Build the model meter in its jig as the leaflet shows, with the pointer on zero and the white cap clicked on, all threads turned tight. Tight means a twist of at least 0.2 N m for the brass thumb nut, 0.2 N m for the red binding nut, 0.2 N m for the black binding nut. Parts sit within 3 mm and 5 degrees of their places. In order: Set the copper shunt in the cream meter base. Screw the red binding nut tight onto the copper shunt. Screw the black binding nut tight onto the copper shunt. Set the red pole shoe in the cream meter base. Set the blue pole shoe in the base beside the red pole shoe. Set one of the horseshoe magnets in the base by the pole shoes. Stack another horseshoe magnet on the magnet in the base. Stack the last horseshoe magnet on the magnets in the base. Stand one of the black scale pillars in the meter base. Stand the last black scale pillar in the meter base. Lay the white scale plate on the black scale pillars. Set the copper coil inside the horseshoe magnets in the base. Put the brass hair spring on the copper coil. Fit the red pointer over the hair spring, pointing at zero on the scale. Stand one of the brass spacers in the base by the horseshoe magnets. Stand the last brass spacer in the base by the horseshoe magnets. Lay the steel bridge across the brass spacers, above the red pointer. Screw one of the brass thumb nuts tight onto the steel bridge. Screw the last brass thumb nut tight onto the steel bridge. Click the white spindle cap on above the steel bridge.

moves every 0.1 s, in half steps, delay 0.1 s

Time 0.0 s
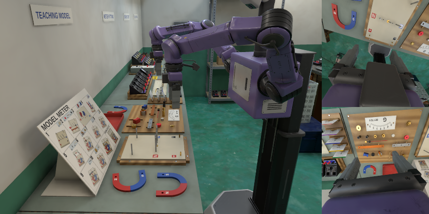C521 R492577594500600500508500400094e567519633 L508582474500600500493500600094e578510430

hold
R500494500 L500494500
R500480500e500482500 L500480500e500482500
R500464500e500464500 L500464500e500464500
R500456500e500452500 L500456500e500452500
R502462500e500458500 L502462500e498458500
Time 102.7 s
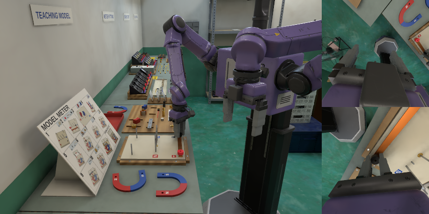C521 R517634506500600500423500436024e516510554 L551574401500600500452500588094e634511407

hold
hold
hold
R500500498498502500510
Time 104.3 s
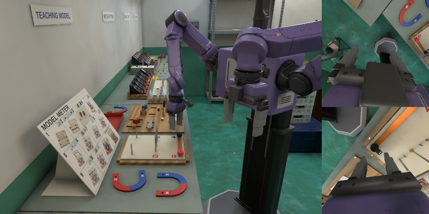C521 R510624512500600500451500413050e515508570 L551574400500600500452500588094e634511406

R433504565500384500500e464564616
R433504565500384500500e475562608
R434504565500382502500e484564602
R434504565502382502500e493562595
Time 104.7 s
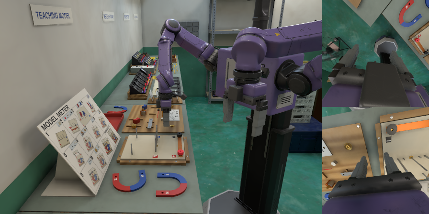C521 R498625523501600499517499401050e510519589 L551574400500600500452500588094e634511406

R434504565502382502500e500562587
R433504565502384502500e506560580
R433504565500384502500e511556573
R433504565500382502500e514554567
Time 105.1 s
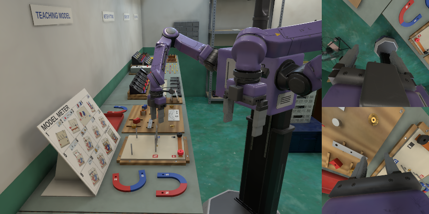C521 R487626534500600500575499434050e510530604 L551574400500600500452500588094e634511407

R434504565500382502500e514554556
R434504565502382500500e512550547
R434502565500382500500e513548540
R433504565500382502500e512542532
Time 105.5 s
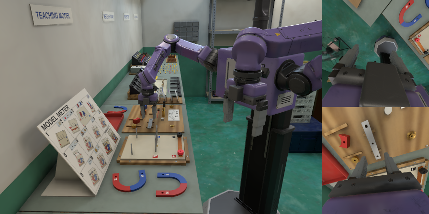C521 R476626545501600500600499497050e513538613 L551574400500600500452500588094e634511407

R433504565500384502500e514534530
R434504563500386502500e510530523
R440504560500390502500
R452512547500412502500
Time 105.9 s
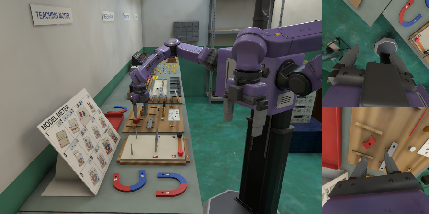C521 R465627555501600500580500560050e514544617 L551574401500600500452500588094e634511406

R467520532500438502500
R481516518500468502500
hold
hold
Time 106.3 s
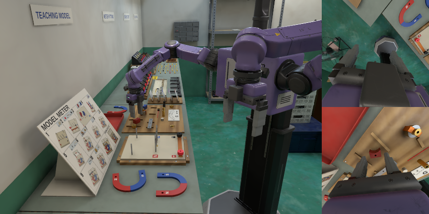C521 R460629560500600500561500579050e514546618 L551574400500600500452500588094e634511406

hold
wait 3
R500514500
R500530500
R500542500
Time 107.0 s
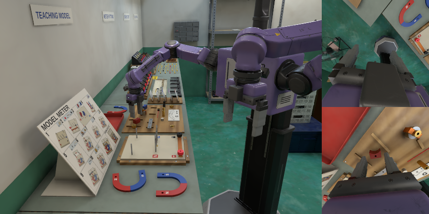C521 R460630560500600500561500579050e514546617 L551574400500600500452500588094e634511406

R500544500500502500500
R500532500
R500520500
hold
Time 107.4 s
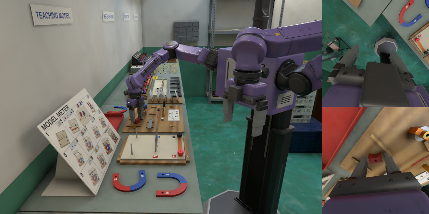C521 R460637560500600500561500579050e512547615 L551574400500600500452500588094e634511406

hold
hold
R500500500500500500460
R500500500500500500460
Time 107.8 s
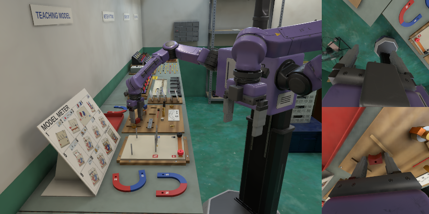C521 R460638560500600500562500579038e512547615 L551574400500600500452500588094e634511406

R500500500500500500462
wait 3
R502478500
R503456493500502500500
R512432467500510500500
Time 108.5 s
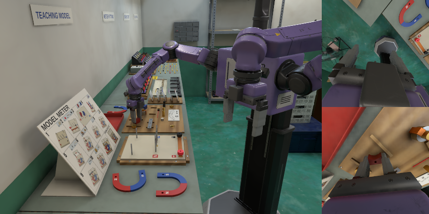C521 R460636560500600500562500579036e513546616 L551574400500600500452500588094e634511406

R523422437500522500500e493472483
R535428404500532500500
R540440385500540500500
R544452374500542498500
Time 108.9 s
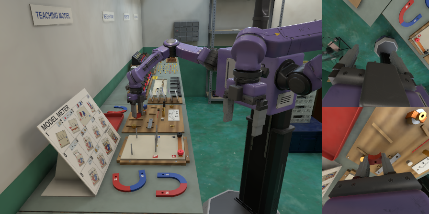C521 R464624549499600500571501570036e511540611 L551574401500600500452500588094e634511407

R546456370500544498500
R547456369500544498500e473444405
R547456369500546500500e478448400
R547458369500546500500e485452397
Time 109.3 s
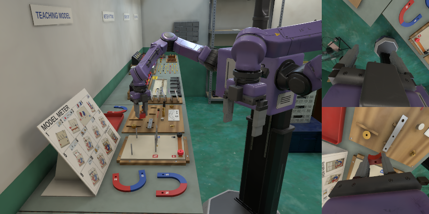C521 R472617527500600501587500550036e506530595 L551574400500600500452500588094e634511407

R547460367498546500500e492452390
R547466367498546500500e497458385
R547470366498546500500e503464382
R549480367500546500500e508474379
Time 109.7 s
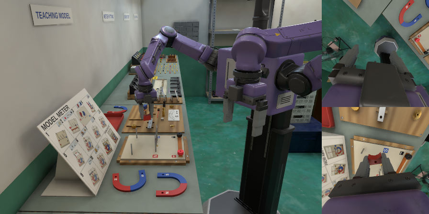C521 R480611505500600501597500525036e505522576 L551574400500600500452500588094e634511407

R547490369498544498500
R539518391498538498500
R528546418498528500500
R516578454498516500500
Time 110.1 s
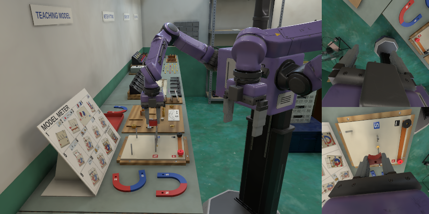C521 R488610484500600501600500500036e507521557 L551574400500600500452500588094e634511407

R505596481
R500594498e484548477
R496580503e485544484
R498550502
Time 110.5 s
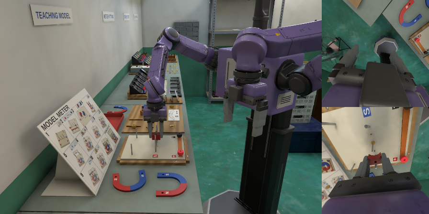C521 R489625480500600500600500495036e505529551 L551574400500600500452500588094e634511407

hold
R500506502
hold
hold
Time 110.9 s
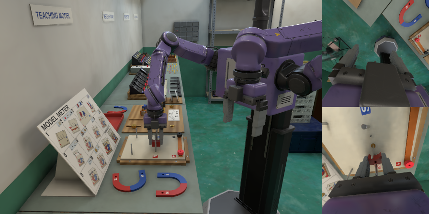C521 R489630480500600500600500495036e505530550 L551574400500600500452500588094e634511407

hold
hold
R498504502
R499510504
R499514504
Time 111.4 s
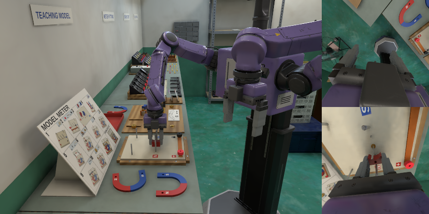C521 R489630481500600500600500496036e504531550 L551574400500600500452500588094e634511407

R498516502
hold
R500506500
hold
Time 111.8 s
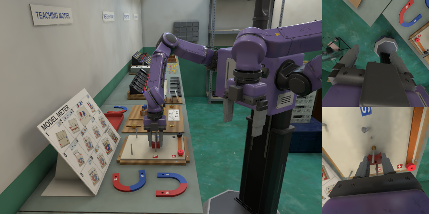C521 R489633481500600500600500496036e504532550 L551574400500600500452500588094e634511407

hold
R500502502
R500506502
R500512502
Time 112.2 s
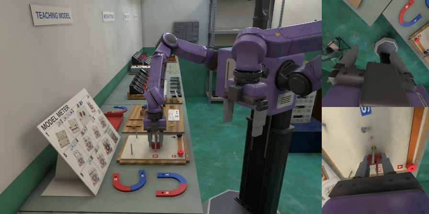C521 R489633481500600500600500496036e504532550 L551574400500600500452500588094e634511407

R500512502
hold
R500504502
hold
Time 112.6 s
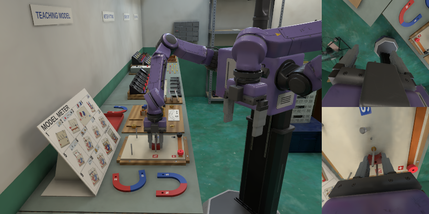C521 R489635481500600500600500496036e504532549 L551574400500600500452500588094e634511407

hold
R500504500502500500510
hold
hold
hold
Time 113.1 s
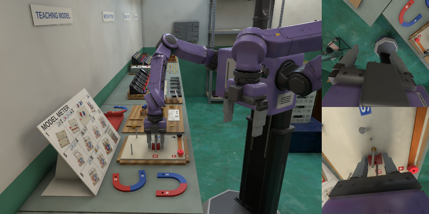C521 R489635481500600500600500496046e504533549 L551574400500600500452500588094e634511407

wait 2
R500480502
R500456502
R500420500e509460525
R501396504500502500500e512450534
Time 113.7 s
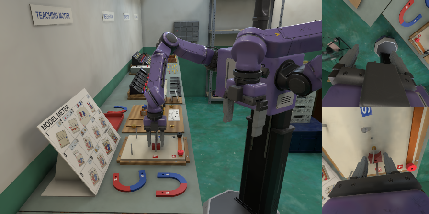C521 R489629481500600500600500495046e505529550 L551574400500600500452500588094e634511407

R498386521500510500500
R494396546500518500500
R488432581500532498500
R484470613500544498504
